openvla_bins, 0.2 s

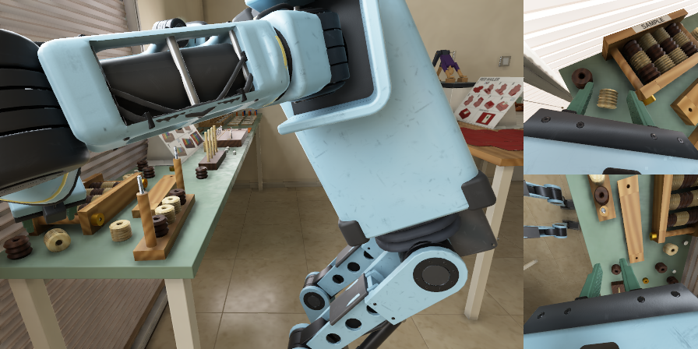R -227 -169 828, 5 94 32, -100 5 0, 32. L -437 93 603, -47 54 70, 70 -25 67, 60. Base. Camera 1109, -5 -95 -32

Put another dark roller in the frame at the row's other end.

128 128 128 128 128 128 74 128 130 129 130 127 127 140 128 128 128
